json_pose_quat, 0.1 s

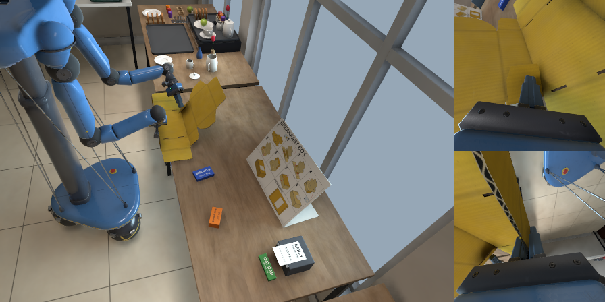R 402 -49 832, -2 56 -83, -100 0 2, 7. L 560 98 830, 22 -75 -62, -64 37 -68, 0. Base. Camera 330 -1303 1971, 25 63 -73, 96 -28 9
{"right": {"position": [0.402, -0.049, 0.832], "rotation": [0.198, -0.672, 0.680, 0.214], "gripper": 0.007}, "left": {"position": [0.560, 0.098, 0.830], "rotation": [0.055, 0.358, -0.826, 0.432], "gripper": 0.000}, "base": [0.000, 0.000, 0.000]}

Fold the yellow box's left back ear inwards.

{"right": {"position": [0.402, -0.048, 0.831], "rotation": [0.196, -0.674, 0.678, 0.217], "gripper": 0.000}, "left": {"position": [0.569, 0.086, 0.820], "rotation": [0.043, 0.386, -0.817, 0.426]}}
